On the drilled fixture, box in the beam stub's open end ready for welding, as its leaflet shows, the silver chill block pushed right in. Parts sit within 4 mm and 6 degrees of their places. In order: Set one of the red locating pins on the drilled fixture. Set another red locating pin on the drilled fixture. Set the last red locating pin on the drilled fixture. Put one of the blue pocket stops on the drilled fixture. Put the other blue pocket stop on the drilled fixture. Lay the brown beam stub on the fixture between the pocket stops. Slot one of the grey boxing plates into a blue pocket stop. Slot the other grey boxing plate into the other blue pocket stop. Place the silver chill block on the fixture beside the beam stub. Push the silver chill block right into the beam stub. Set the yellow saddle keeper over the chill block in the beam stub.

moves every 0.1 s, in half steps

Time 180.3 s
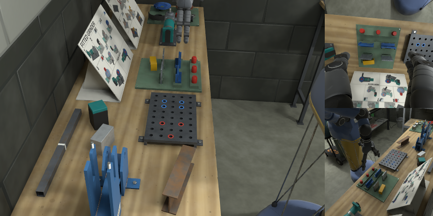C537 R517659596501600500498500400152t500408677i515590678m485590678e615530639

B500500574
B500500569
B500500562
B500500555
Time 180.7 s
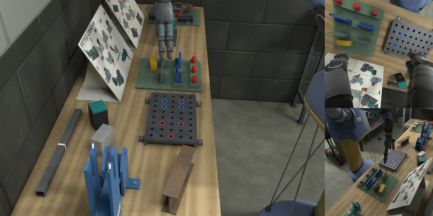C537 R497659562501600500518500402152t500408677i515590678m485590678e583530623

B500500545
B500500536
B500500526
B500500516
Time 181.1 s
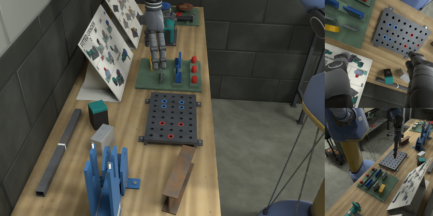C537 R490659544501600500528500404152t500408677i515590678m485590678e568530612

hold
hold
hold
hold
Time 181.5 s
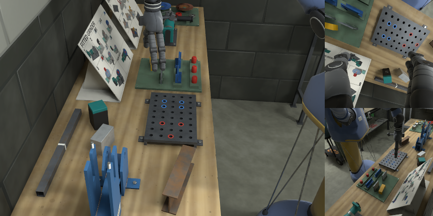C537 R489659543500600500528500404152t500408677i515590678m485590678e566530611

hold
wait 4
R506496501t500501500i500499500m500499500
R520496513500504500500t500509500i500491500m500491500
R539498527500508500500t500512500i500488500m500488500
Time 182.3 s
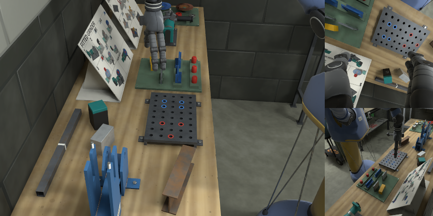C537 R491659544501600500527500404152t500411677i515587679m485587679e568530612

R560498544500512500500t500511500i500489500m500489500
R575496558500514500500t500509499i500490499m500490499
R582496564500516500500t500507500i500489500m500489500
R584498564502518500500t500506500i500489500m500489500
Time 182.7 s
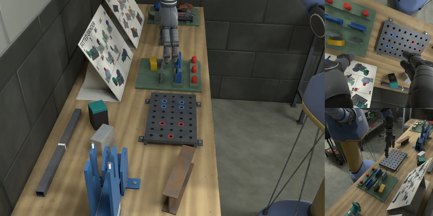C537 R505659556500600499517499401125t500425677i515572678m485572678e581536628

R579498559502516498500t500506500i500489500m500488500
R574498554502514498500t500507500i500489500m500489500
R567500550500514498500t500507500i500489500m500489500
R559504546500512498500t500508500i500489500m500488500
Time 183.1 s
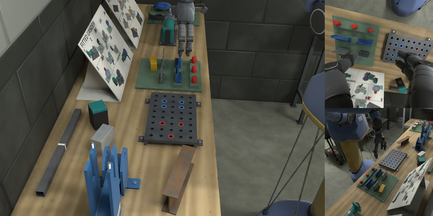C537 R521659568499600499506499400104t500432677i515559678m485559678e597546643

R554506541502512498500t500508500i500488500m500488500
R553518539503512497500t500509500i500488500m500488500e550506522
R553544539503510497500t500509500i500488500m500488500e551468501
R549572536502510498500t500509500i500488500m500488500e536484504
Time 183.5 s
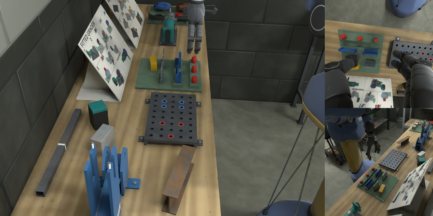C537 R532665577500600499498499400080t500442677i515545678m485545678e608548648

R532592524t500509500i500488500m500489500e502532517
R514600511t500511500i500495500m500495500
R503594503t500511500i500495500m500496500
R502578498t500512500
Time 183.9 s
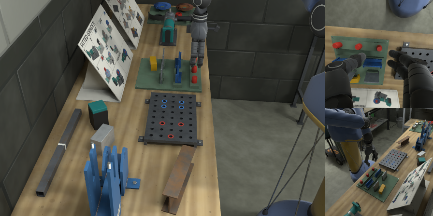C537 R536686580501600499495499400059t500455677i515536678m485536678e605557652

R503554497t500502499m500497499
R503532497t500509498i500492498m500491498
R503516497t500505500i500500499m500499500
R503510497t500510498i500494498m500495499
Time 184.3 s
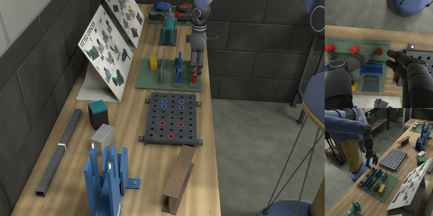C537 R536695580500600500495500400044t500464676i515530677m485530677e602564653

R502508498t500501501i500504501m500504501
R502508500i500503501
R500508498
R500506498
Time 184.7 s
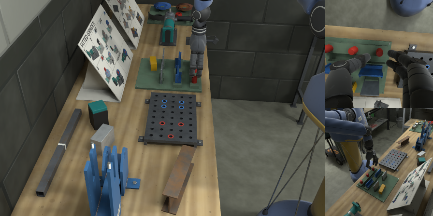C537 R536697580500600500495500400045t500465677i515533678m485533678e601566654

R502502498
hold
hold
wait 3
R503494497
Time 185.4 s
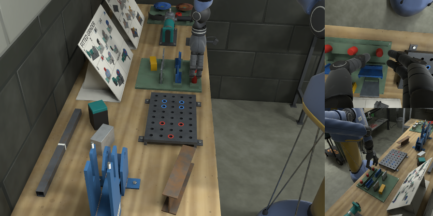C537 R536698580500600500495500400046t500465677i515533678m485533678e601566654

R503494495
hold
hold
R502510500502502500500t500502500i500498500m500498500
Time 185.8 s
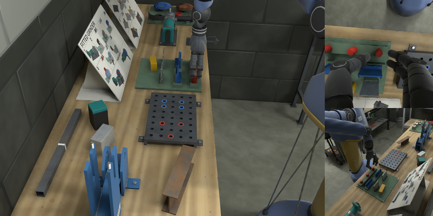C537 R536698580500600500495500400046t500465677i515533678m485533678e601566654

R502524500t500505500i500495500m500495500
R502530500t500505500
R502526498t500505500i500495500m500495500
R502522498t500505500i500495500m500495500
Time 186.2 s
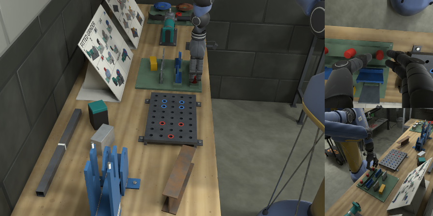C537 R536704580500600500494500400036t500470677i515529678m485528678e598571655

R502520498t500505500i500495500m500495500e495514503
R502512498t500505500i500495500m500495500
Rt500505500i500495500m500495500
Rt500505500i500495500m500495500
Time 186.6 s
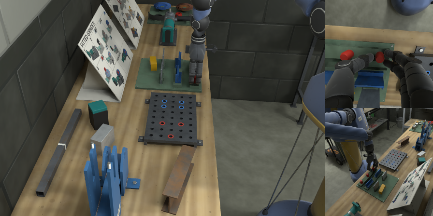C537 R536707580500600500494500400025t500476677i515523678m485523678e597573655

Rt500505500i500495500m500495500
Rt500505500i500495500m500495500
Rt500501500i500495500m500495500
Ri500501500m500495500
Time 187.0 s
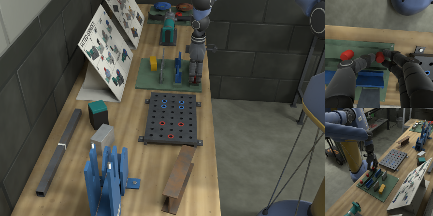C537 R536707580500600500494500400016t500480677i515519679m485518678e597573655

Rt500506498i500496499m500497499
Rt500517493i500489495m500490495
Rt500522491i500485494m500487494
Rt500519491i500485494
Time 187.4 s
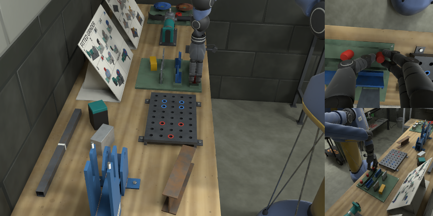C537 R536707580500600500494500400013t500482676i515518678m485516678e597573655

Rt500518492
R503494497m500486494
R503476497
R500458492
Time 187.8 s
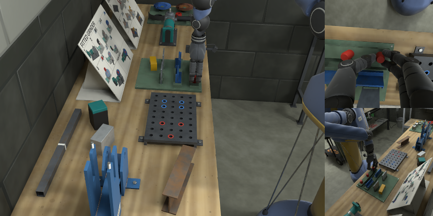C537 R536706580500600501494501400012t500482676i515518678m485516678e598572654

R494444472
R489444450e475480484
R487462442t500519492i500484494e458482476
R486482444t500521490i500482492m500483493e453482473
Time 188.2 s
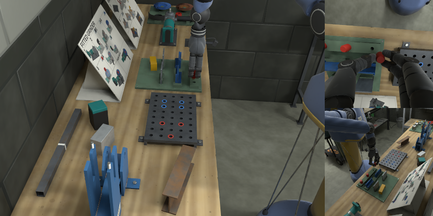C537 R534695572500600501494501400012t500482676i515518678m485516678e592566650

R488490446t500524489i500480492m500481492e453462463
R488490446t500525488i500479491e452438448
R486492435e444442440
R482494426e440462441
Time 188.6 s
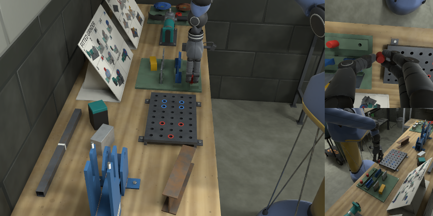C537 R531695559500600502494502400012t500483676i515518678m485516678e579553637

R479494419e438472441
R476494408e429470426
R475494396e422468412
R474496387e421474406
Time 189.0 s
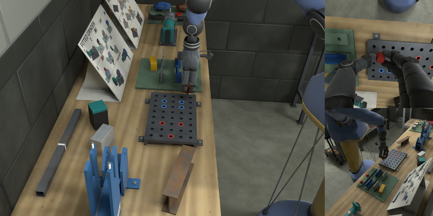C537 R525695540501600502494502400012t500483676i515518678m485516678e561544618

R472494387e427480405
R472494389e433498417
R472494391e438504420
R472496391e439514425
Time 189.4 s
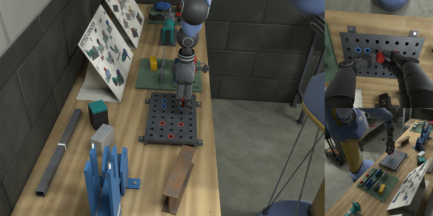C537 R519695516501600502495502400012t500483676i515518678m485516678e545541597

R472496389e441520425
R473500393e442538438
R475504402e448536439
R482514424
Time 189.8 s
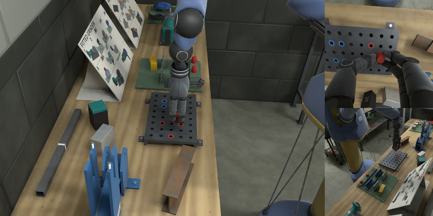C537 R513696493501600501495501400012t500483676i515518678m485516678e532546579

R489522450
R495522476
R499514494
hold
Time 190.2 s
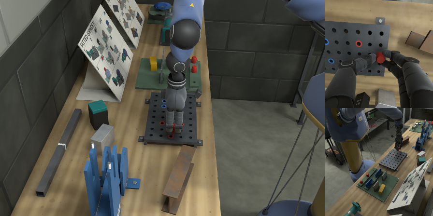C537 R511700486501600501495501400012t500483676i515518678m485516678e527549572

R502498500
hold
hold
hold
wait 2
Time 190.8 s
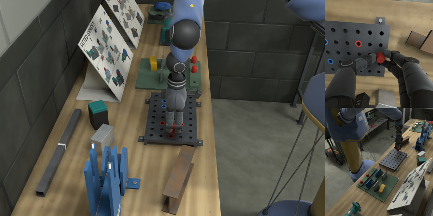C537 R511701487500600501495501400012t500483676i515518678m485516678e527549572

hold
hold
R496502499496500501500
R492506500494500501500
R489508502494500501500
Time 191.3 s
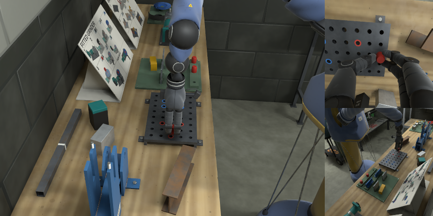C537 R510702487500600498495498400012t500483676i515518678m485516678e528551575

R492506500
R498506500
R503508497
R503508497
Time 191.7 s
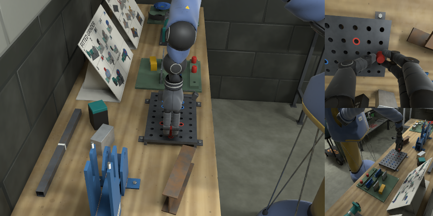C537 R509704487500600497495497400012t500483676i515518678m485516678e527552576

R502510498
R502510500
R502510500
Rt500524489i500478491m500480491
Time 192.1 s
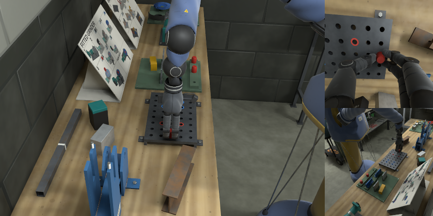C537 R509707487500600497495497400011t500483676i515518678m485516677e526554575

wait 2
R502502498t500512495i500489496m500490496
Rt500501500i500499500m500500501
Rt500499500i500501500m500502500
Rt500498500i500503500m500503500
Rt500497500i500503500m500503500
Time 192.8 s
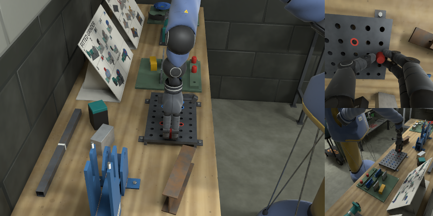C537 R509707487500600497495497400015t500481676i515520678m485518678e526554575

Rt500492500i500508500m500508500
Rt500482501i500516500m500517500
Rt500480500i500512500m500514500
Rt500482500i500507500m500508500
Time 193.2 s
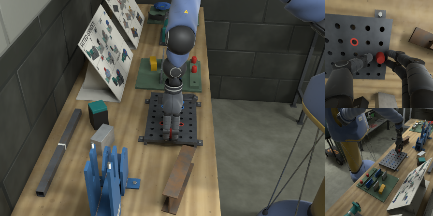C537 R509707487500600497495497400036t500471676i515530678m485529678e526554575

Rt500488500i500501500
hold
Rt500497501
Rt500500501
Rt500502501
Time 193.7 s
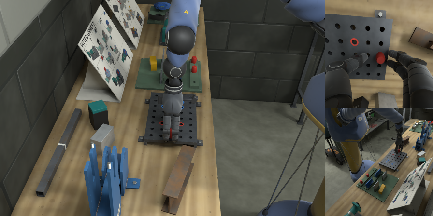C537 R509707487500600497495497400053t500458676i515534678m485534678e526554574

R502486500t500503501
R502462498498500500500t500504501
R507440514t500505500
R513430540t500504500e541472565
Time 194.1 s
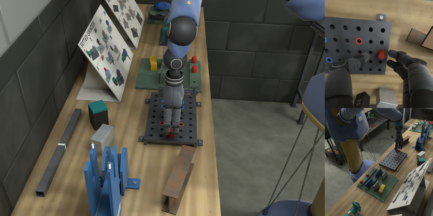C537 R509699489500600496495496400049t500463677i515534678m485534678e529550578

R519438570e552480588
R526462594t500502500e555498599
R527486605e554512603
R527496607502500498500e555520601
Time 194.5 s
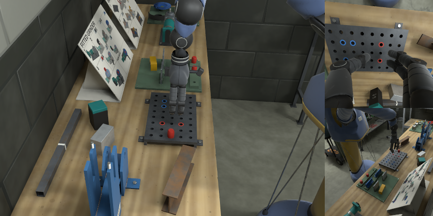C537 R514692509500600495495495400046t500465677i515534678m485534678e542548599

R528498609504500499500e559526602
R528498609e567532603
R529498607e571538600
R530498610504500501500e577546602
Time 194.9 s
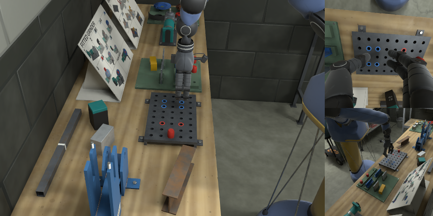C537 R519692530500600496495496400046t500465677i515534678m485534678e557555622

R528498611e582554599
R528498609e585568595
R526500600504500499500e582574589
R523500587e572574572
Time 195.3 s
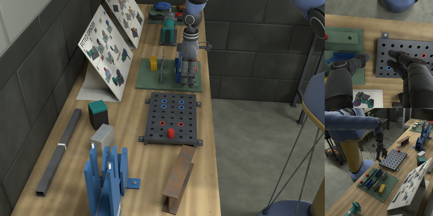C537 R526692555499600496495496400046t500465677i515534678m485534678e577569644

R521498577e564582560
R517498559
R511498540
R508498527
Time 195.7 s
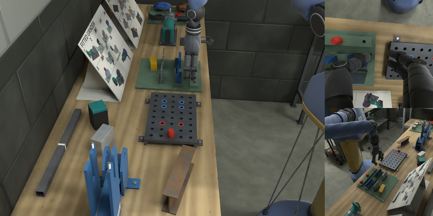C537 R529692567499600497495497400046t500465677i515534678m485534678e589586655

R507498522
R508496520504500499500
R508496520e516528512
R506498520e520518513
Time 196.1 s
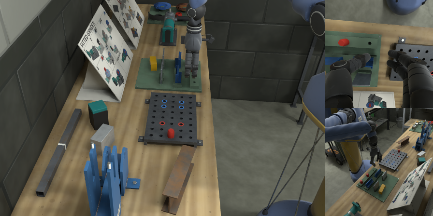C537 R530692571500600498495498400046t500465677i515534678m485534678e593592658

R506498520e522508511
R506496520e521502509
R508496520e523506509
R507498522e525494508
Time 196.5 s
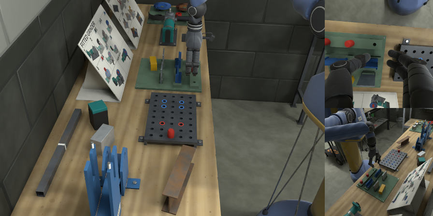C537 R531692576500600498495498400046t500465677i515534678m485534678e598593659

R507498524e526476504
R508496527502500500500e530452503
R510496529e533438499
R510496529
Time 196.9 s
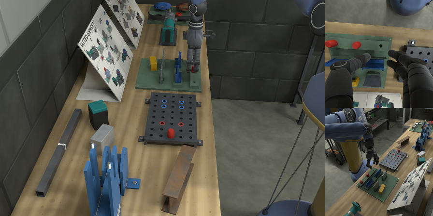C537 R533692583500600499495499400046t500465677i515534678m485534678e603584660

R509496531
R509498531
R514498546
R518500572
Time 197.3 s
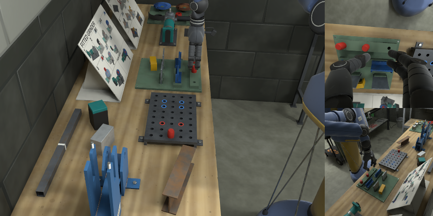C537 R535692592500600499495499400046t500465677i515534678m485534678e611573659

R520504576e556422486
R516508557e534444485
R510512529502500500500
R506512512
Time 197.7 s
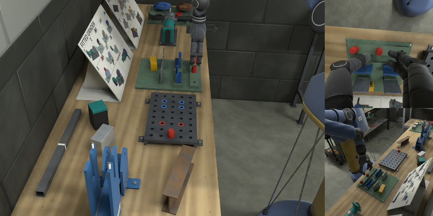C537 R538695603500600500495500400046t500465677i515534678m485534678e619562657

R502510500
R502508498
R502508498
R502508498
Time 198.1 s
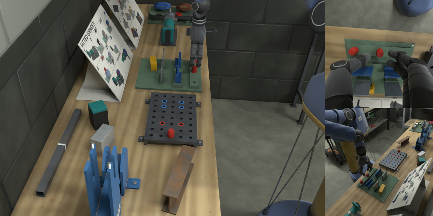C537 R538697603500600500494500400046t500465677i515534678m485534678e618563657

hold
R502500498
hold
hold
R501498496t500502500i500499500m500499500
